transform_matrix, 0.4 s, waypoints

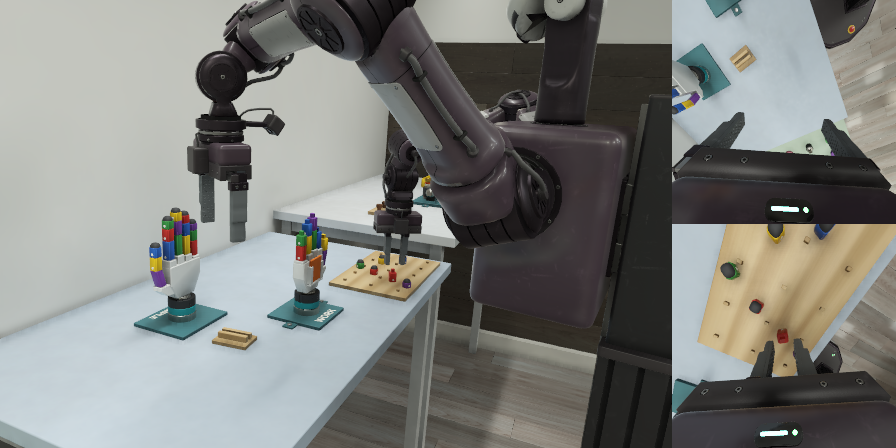R 446 -290 68, 0 1 -100, -76 -65 0, 27. L 444 310 270, 0 0 -100, -91 41 0, 110. Base. Camera -105 860 466, 52 -82 -24, -84 -54 5
right matrix: 0.652 -0.758 0.000 0.446 -0.758 -0.652 0.006 -0.290 -0.005 -0.004 -1.000 0.068; gripper: 0.027
left matrix: -0.411 -0.912 0.001 0.444 -0.912 0.411 -0.004 0.310 0.003 -0.002 -1.000 0.270; gripper: 0.110
base: 0.000 0.000 0.000

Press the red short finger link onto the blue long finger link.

right matrix: 0.700 -0.714 0.001 0.448 -0.714 -0.700 0.001 -0.289 0.000 -0.001 -1.000 0.030; gripper: 0.000
left matrix: -0.411 -0.912 0.001 0.444 -0.912 0.411 -0.005 0.310 0.004 -0.003 -1.000 0.270
